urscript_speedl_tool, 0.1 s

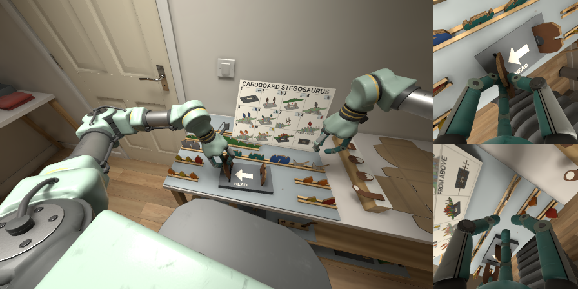R 404 423 360, 0 100 0, -21 0 -98, 24, tips 0 -20 147, 17 10 146, -17 10 146. L 34 474 324, 42 91 -5, 90 -42 -12, 0, tips 0 11 146, 6 -5 144, -1 -6 143. Base. Camera 586, 0 75 66, 100 0 0

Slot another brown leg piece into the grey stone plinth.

speedl(in_tool([0.000, 0.000, 0.000, 0.00, 0.00, 0.00]), a=5) # right
rq_move(212) # right
set_thumb([0.000, 0.000, 0.000]) # right
set_index([0.000, 0.000, 0.000]) # right
set_middle([0.000, 0.000, 0.000]) # right
speedl(in_tool([0.002, -0.005, 0.005, 0.00, 0.00, 0.00]), a=5) # left
rq_move(243) # left
set_thumb([0.000, 0.000, 0.000]) # left
set_index([0.000, 0.000, 0.000]) # left
set_middle([0.000, 0.000, 0.000]) # left
set_base([0.000, 0.000, 0.00])
